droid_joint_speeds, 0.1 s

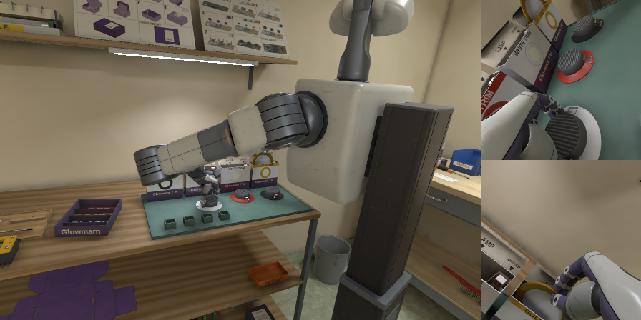R joints 19 35 -15 115 13 -75 35, 592 -292 196, 28 -2 -96, 95 -16 28, 0, tips 17 41 124, 21 55 125, 7 52 125, -10 43 56, -22 41 51. L joints 60 29 -86 79 82 -40 -25, 566 42 30, 0 -1 -100, -38 93 0, 71, tips 15 -5 124, 24 -91 126, 6 -90 125, -10 -40 66, -22 -39 59. Torso joints 790. Camera -304 657 564, 71 -63 -31, -65 -76 7

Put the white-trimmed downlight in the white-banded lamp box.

[-0.13, -0.05, -0.04, -0.20, -0.10, 0.26, 0.01, 1.00, 0.000, 0.000, 0.000, 0.000, 0.000, 0.000, 0.000, 0.000, 0.000, 0.000, 0.000, 0.000, 0.000, 0.000, 0.000, 0.00, 0.00, 0.00, 0.00, 0.00, 0.00, 0.00, 0.33, 0.000, 0.018, 0.000, 0.000, 0.013, 0.000, 0.000, -0.013, -0.005, 0.000, 0.000, 0.000, 0.000, 0.000, 0.000, 0.000]
